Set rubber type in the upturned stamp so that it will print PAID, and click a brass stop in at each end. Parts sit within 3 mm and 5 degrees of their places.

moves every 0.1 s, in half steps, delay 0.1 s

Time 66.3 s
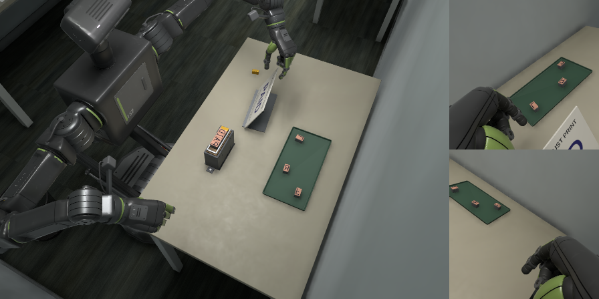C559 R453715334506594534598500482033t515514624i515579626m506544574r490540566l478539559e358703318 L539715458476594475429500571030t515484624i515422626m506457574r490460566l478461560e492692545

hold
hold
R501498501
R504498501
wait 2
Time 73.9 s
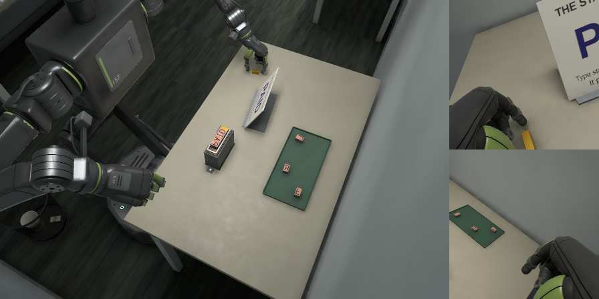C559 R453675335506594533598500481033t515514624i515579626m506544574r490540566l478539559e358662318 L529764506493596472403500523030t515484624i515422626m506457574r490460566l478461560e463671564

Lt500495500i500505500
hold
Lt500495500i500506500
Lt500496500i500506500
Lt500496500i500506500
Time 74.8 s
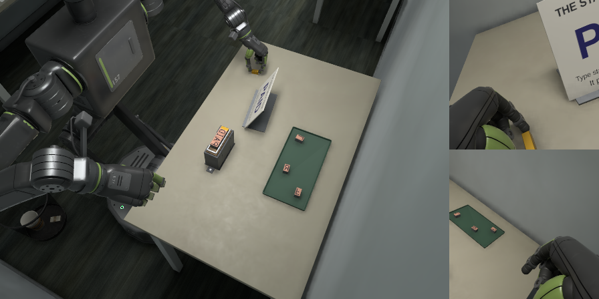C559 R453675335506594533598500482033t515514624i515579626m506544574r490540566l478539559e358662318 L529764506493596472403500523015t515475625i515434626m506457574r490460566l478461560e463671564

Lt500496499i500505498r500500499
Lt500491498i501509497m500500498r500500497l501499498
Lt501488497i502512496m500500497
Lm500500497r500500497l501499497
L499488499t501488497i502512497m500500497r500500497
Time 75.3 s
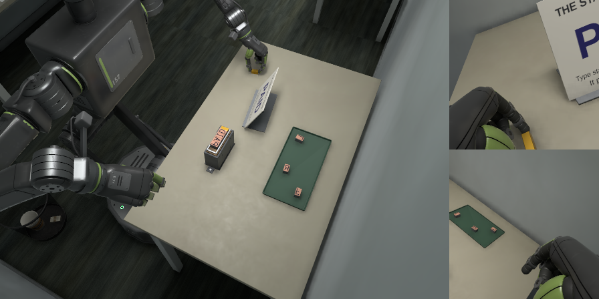C559 R453675335506594533598500481033t515514624i515579626m506544574r490540566l478539559e358662318 L529764506493596472403500523013t515474624i515436625m506456572r490460564l479461558e463671564

L497476494m500500497r500500497l500500498e497484503
L490464476m500500497r500500497l500500498e497482503
L481456454500502500500e494488503
L474452430500504500500m500500497r500500497l500499498
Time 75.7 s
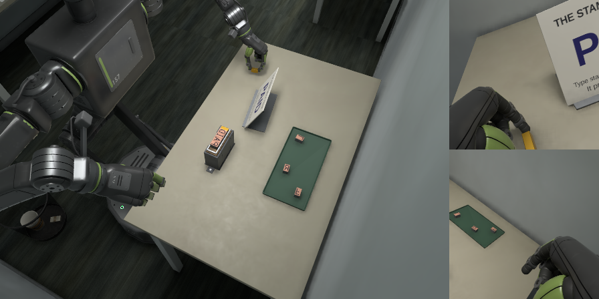C559 R453675335506594533598500482033t515514624i515579626m506544574r490540566l478539559e358662318 L528759504493596472403500523013t515474624i516436626m506456568r490460561l479460555e462668564

L468454416500504500500
L465460407500506500500m500500497r500499497l500499498e532500490
L462464404500506500500e551496480
L462468404499506501500m500499498l500499498
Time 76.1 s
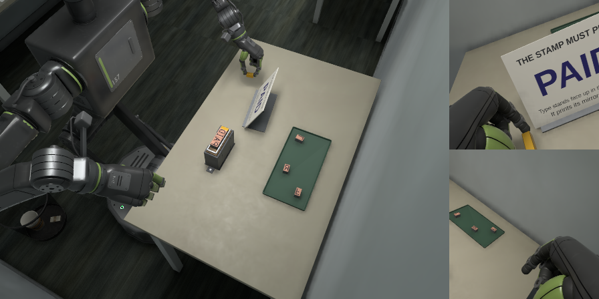C559 R453675335506594533598500481033t515514624i515579626m506544574r490540566l478539559e358662318 L522750487493596472403500526013t515474624i516436626m506456565r490460558l478459553e465668564

L463468403499506501500
L462470404500508500500m500499498r499499499
L462474404500508500500
L461476403500508500500
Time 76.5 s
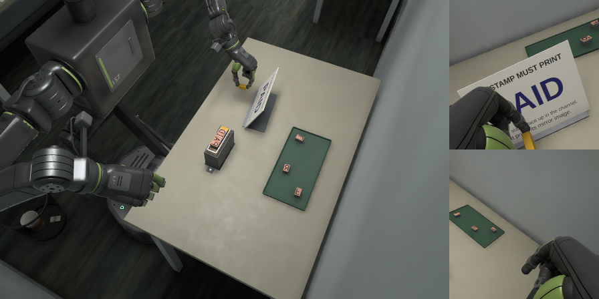C559 R453675335506594533598500481033t515514624i515579626m506544574r490540566l478539559e358662318 L514743466491596473405500531013t515474624i516436626m506455563r490459557l478458551e480668556

L462476404499508501500r500498499
L462476404499508501500e586500403
L459476404500508500500e583496391
L461478403500508500500e573500384
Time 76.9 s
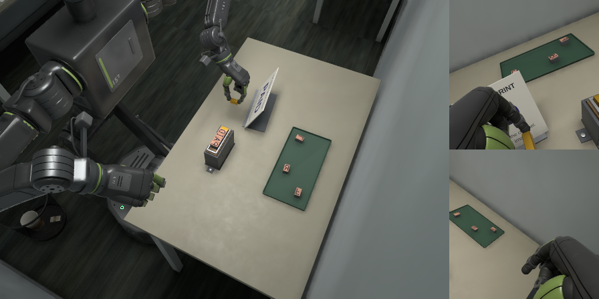C559 R453675335506594533598500481033t515514624i515579626m506544574r490540566l478539559e358662318 L506738445489596473407499536013t515474624i516436626m506455562r490457556l478458551e499669539

L461480403500506500500e562504376
L461484406500506500500e548504374
L461484406e537500374
L464488414499504499500
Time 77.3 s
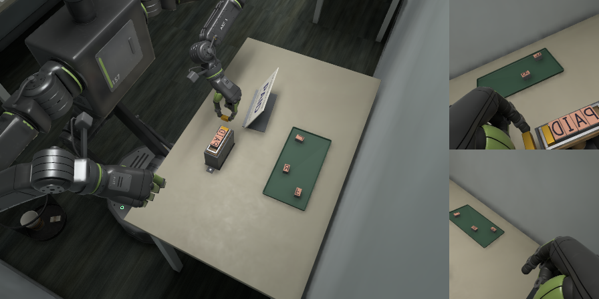C559 R453675334506594533598500481033t515514624i515579626m506544574r490540566l478539559e358662318 L498734423488596474409499541013t515474624i516436626m506455562r490457555l478458551e513669512

L469492428499504499500
L475498448499504501500
L484502465
L491504483
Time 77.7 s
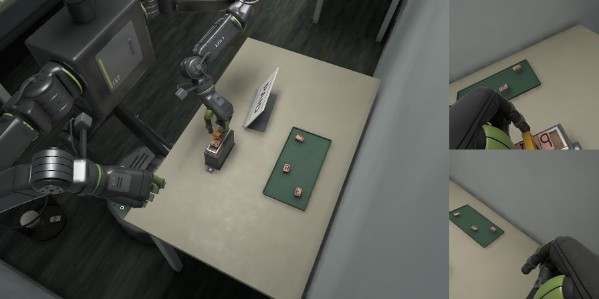C559 R453675334506594534598500481033t515514624i515579626m506544574r490540566l478539559e358662318 L491733407487596475410500543013t515474624i516436626m506455562r490457555l478458551e517671492

L496506493e500498483
Le500496492
hold
hold
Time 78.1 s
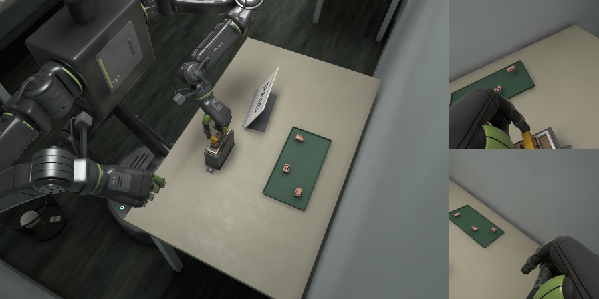C559 R453675334506594534598500482033t515514624i515579626m506544574r490540566l478539559e358662318 L490734404487596474410500544013t515474624i516436626m506455562r490457555l478458551e517671488

hold
hold
L499498504
L499498507
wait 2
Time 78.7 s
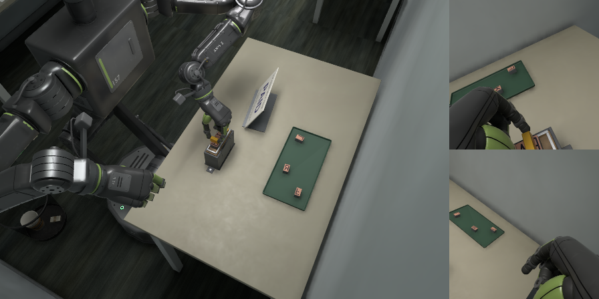C559 R453675334506594534598500482033t515514624i515579626m506544574r490540566l478539559e358662318 L490734404487596474410500543013t515474624i516436626m506455562r490457555l478458551e517671488

Lt502488497
hold
L499498501
L496498493501498499500
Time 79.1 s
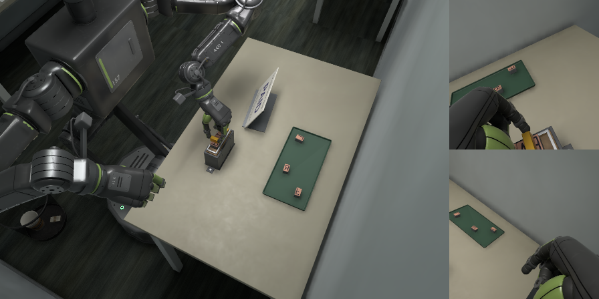C559 R453675334506594534598500481033t515514624i515579626m506544574r490540566l478539559e358662318 L490734404487596474410500543013t516474624i516436626m506455562r490457555l478458551e517671488

L491500483503498497500
L488504478503498497500
L491506477503496497500
L494510489
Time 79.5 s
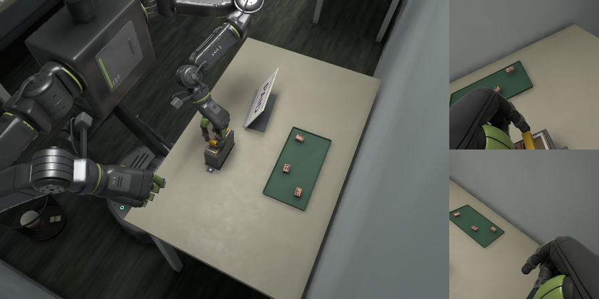C559 R453675334506594534598500481033t515514624i515579626m506544574r490540566l478539559e358662318 L489735401489596476409500542013t516474624i516436626m506455562r490457555l478458551e516672482

L497514500
L500514506
L500510506
L501508504
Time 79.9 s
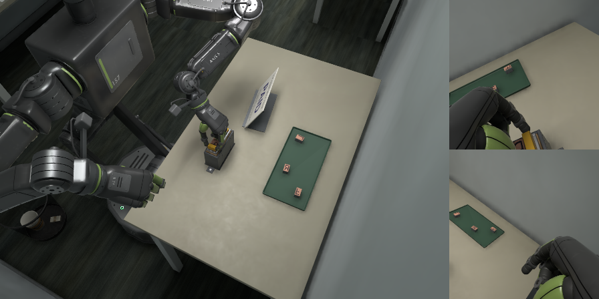C559 R453675334506594534598500481033t515514624i515579626m506544574r490540566l478539559e358662318 L488738399490597476409500541013t516474624i516436626m506455562r490457555l478458551e516675480

L500506503
L500506503
L500508503
L500508503
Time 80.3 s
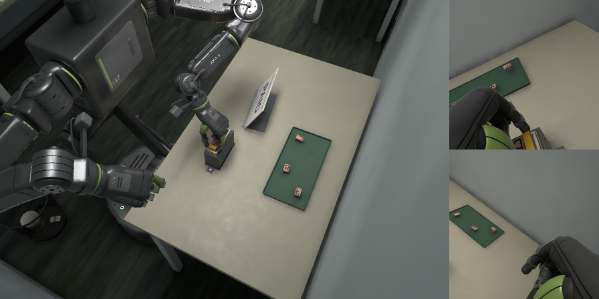C559 R453675334506594534598500482033t515514624i515579626m506544574r490540566l478539559e358662318 L488740399490597476409501541013t516474624i516436626m506455562r490457555l478458551e516676480

L500504503
L500502503
Le501496499
hold
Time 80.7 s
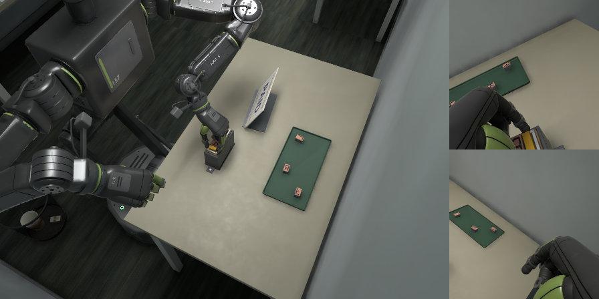C559 R453675334506594534598500481033t515514624i515579626m506544574r490540566l478539559e358662318 L488741399490597476409501541013t516474624i516436626m506455562r490457555l478458551e516677480

hold
L497500503t500491498i501509497
Lt500497499i500503499
L499498501t500501500i500499500
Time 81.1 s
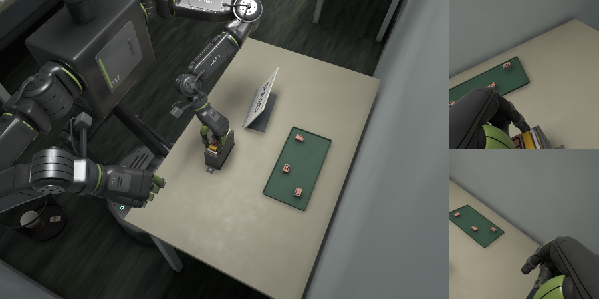C559 R453675334506594534598500481033t515514624i515579626m506544574r490540566l478539559e358662318 L488741399490597476409501541013t516474624i516436626m506455562r490457555l478458551e516676480

L500496503t500503500i500497500
L500488503t500505500i500495500
L497478503t500514500i500484500m500501505r500502504l501502502
L492474506506502497500t500510500i500487500m500501506l500501503
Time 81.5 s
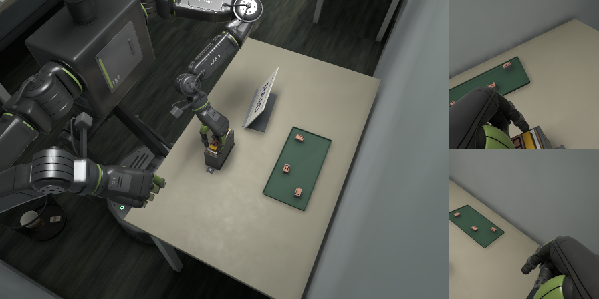C559 R453675334506594534598500482033t515514624i515579626m506544574r490540566l478539559e358662318 L488740399490597476409501541018t516477624i516433625m506455562r490457555l478458551e516676480

L485476507511502494500t500506500i500492500m500500506r500502507l501502506
L477484509515502493500t499500500m500500506r500500504
L476494510517502491500m500500506r500500502l500500503e494480455
L477498509517502491500r500500502l500500502e492486456
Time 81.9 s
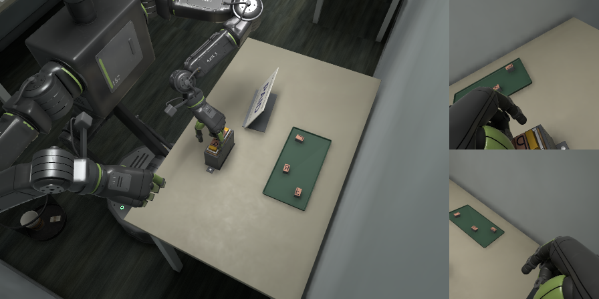C559 R453675334506594534598500482033t515514624i515579626m506544574r490540566l478539559e358662318 L486736401493598484409500542033t516486624i515420626m506456569r490459562l479461557e516672475

L477500509517502491500r500500502l500500502e490494456
L480502509514502494500e488494461
L483504509513502496500r500500502e488498466
L489506506508502497500
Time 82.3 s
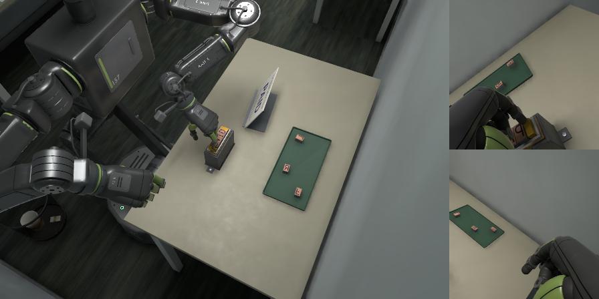C559 R453676334506594534598500482033t515514624i515579626m506544574r490540566l478539559e358662318 L481737403498600496410500544033t515486624i515420626m506456574r490459564l478461559e513670466

L493510504r500501501
L497514506501500499500r500501501
L502516507
L502518510i499500500
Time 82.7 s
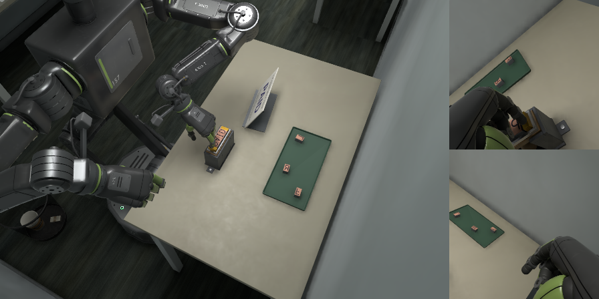C559 R453675334506594534598500481033t515514624i515579626m506544574r490540566l478539559e358662318 L480739403500600500410500544032t515486624i516421626m506456574r490460566l478461559e512671463

L503524511
L502528513
L503532514
L503534517i499498501
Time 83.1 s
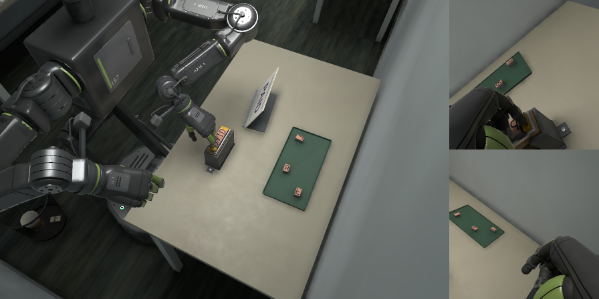C559 R453675334507594534598500481033t515514624i515579626m506544574r490540566l478539559e359662318 L480739403503600498411504545032t515486624i516422625m506456574r490460566l478461559e513672463

L504534518
L503534514i498497501
L500534511
L499534507
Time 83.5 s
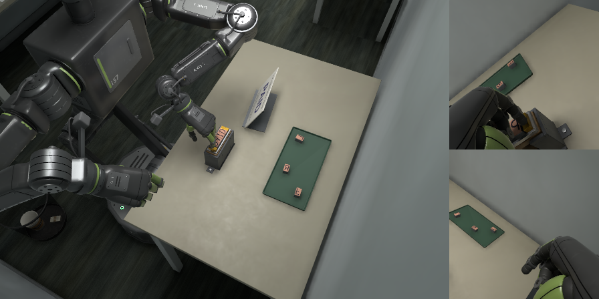C559 R452675334507594534598500481033t515514624i515579626m506544574r490540566l478539559e359662318 L480740403504600496411505545032t515486624i516423625m506456574r490460566l478461559e513672464

L497532506i498496502
L499522507i498496502
L499512507i499496502
L501504504i499496501e501494501
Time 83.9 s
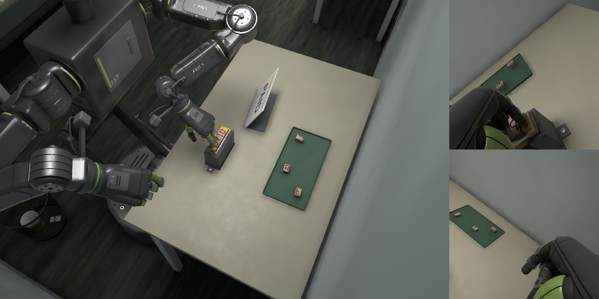C559 R453675335507594533598500482033t515514624i515579626m506544574r490540566l478539559e359662318 L480739403504600496411505545032t515486624i514422625m506456574r490460566l478461559e512673463

L500492506e503488503
L492476514i500497500e500486500
L479462524i501501499e501478499
L469464532i501502499
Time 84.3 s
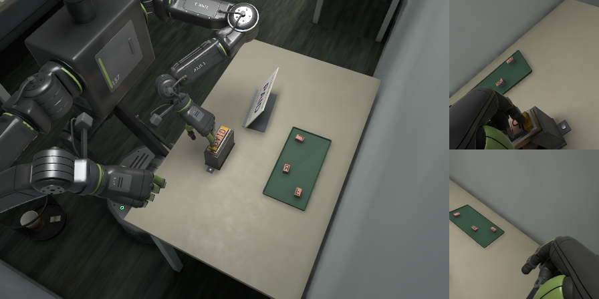C559 R453676334506594534598500482033t515514624i515579626m506544574r490540566l478539559e359662318 L479738404501600500410501544034t515486624i513418626m506456574r490460566l478461559e512670463

L468472533i501502499
L476482524
L487492516
L494496509
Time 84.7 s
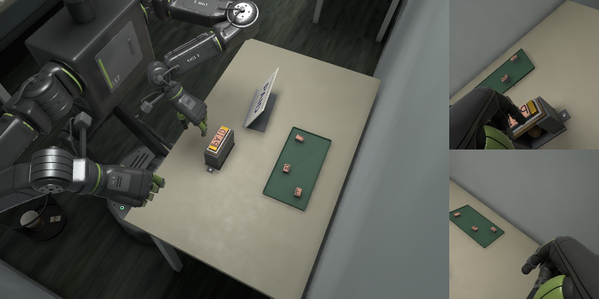C559 R453675334506594534598500481033t515514624i515579626m506544574r490540566l478539559e359662318 L473731410501600500410501544033t515486624i515420625m506456574r490460566l478461559e512668462

hold
L499498501
hold
hold
hold
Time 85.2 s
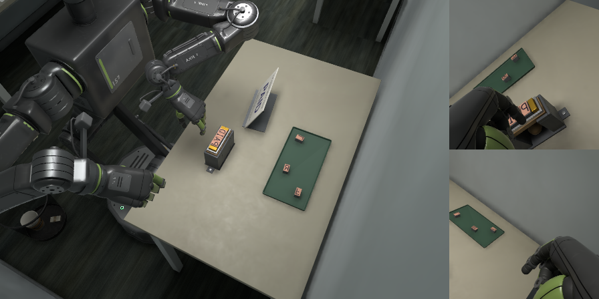C559 R453675334506594534598500481033t515514624i515579626m506544574r490540566l478539559e359662318 L472731411500600500410500544033t515486624i515420625m506456574r490460566l478461559e512668462

L496488504t500510500i500490500
L493474507
L486450509e498460493
L479430513i500498500e490422485
